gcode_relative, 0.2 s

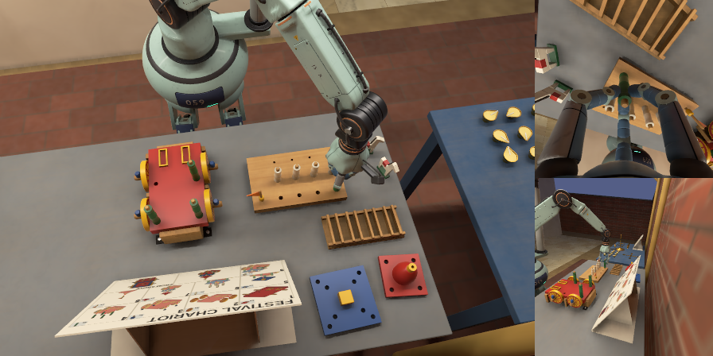R 435 336 101, 0 0 -100, 0 -100 0, 12, tips 0 -13 145, 13 8 146, -12 7 145. Base. Camera 854 90 968, -45 7 -89, 16 99 -1

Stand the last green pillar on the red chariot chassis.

G91 G1 X0.3 Y-1.3 Z30.7 A0.0 B0.0 C0.0 S0.0
